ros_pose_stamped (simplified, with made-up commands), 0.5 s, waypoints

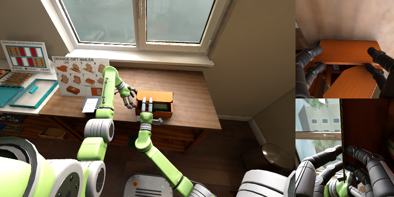R 520 44 181, 98 2 22, 22 1 -98, 0, tips 18 -9 145, 18 4 145, -18 4 145, -18 -9 146. L 579 147 82, 0 -43 -90, 100 1 0, 84, tips 18 50 146, 18 -50 147, -18 -49 147, -18 52 146. Base. Head 5 51. Camera 100 7 710, 63 6 -77, 9 -100 0
right_pose: {position: {x: 0.5200, y: 0.0442, z: 0.1807}, orientation: {x: -0.445, y: 0.440, z: -0.545, w: 0.558}}
right_gripper: {position: 0.0000}
right_thumb: {thumb_x: 0.0183, thumb_y: -0.0093, thumb_z: 0.1450}
right_index: {index_x: 0.0184, index_y: 0.0041, index_z: 0.1448}
right_middle: {middle_x: -0.0184, middle_y: 0.0044, middle_z: 0.1448}
right_ring: {ring_x: -0.0184, ring_y: -0.0088, ring_z: 0.1460}
left_pose: {position: {x: 0.5787, y: 0.1474, z: 0.0823}, orientation: {x: 0.686, y: 0.694, z: -0.156, w: 0.155}}
left_gripper: {position: 0.0837}
left_thumb: {thumb_x: 0.0182, thumb_y: 0.0500, thumb_z: 0.1463}
left_index: {index_x: 0.0184, index_y: -0.0497, index_z: 0.1469}
left_middle: {middle_x: -0.0184, middle_y: -0.0488, middle_z: 0.1466}
left_ring: {ring_x: -0.0184, ring_y: 0.0516, ring_z: 0.1463}
base: {forward: 0.0000, left: 0.0000, turn_left: 0.000}
head: {pan: 0.090, tilt: 0.890}

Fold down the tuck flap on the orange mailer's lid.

right_pose: {position: {x: 0.5500, y: 0.0443, z: 0.1532}, orientation: {x: -0.438, y: 0.434, z: -0.554, w: 0.560}}
right_thumb: {thumb_x: 0.0183, thumb_y: 0.0026, thumb_z: 0.1391}
right_index: {index_x: 0.0184, index_y: -0.0141, index_z: 0.1349}
right_middle: {middle_x: -0.0184, middle_y: -0.0148, middle_z: 0.1340}
right_ring: {ring_x: -0.0184, ring_y: 0.0149, ring_z: 0.1335}
left_pose: {position: {x: 0.5776, y: 0.1447, z: 0.0661}, orientation: {x: 0.686, y: 0.696, z: -0.147, w: 0.151}}
left_gripper: {position: 0.0841}
left_thumb: {thumb_x: 0.0182, thumb_y: 0.0504, thumb_z: 0.1463}
left_index: {index_x: 0.0184, index_y: -0.0500, index_z: 0.1469}
left_middle: {middle_x: -0.0184, middle_y: -0.0443, middle_z: 0.1486}
left_ring: {ring_x: -0.0184, ring_y: 0.0531, ring_z: 0.1474}
base: {forward: 0.0001, left: 0.0001, turn_left: 0.000}
head: {pan: 0.088, tilt: 0.889}
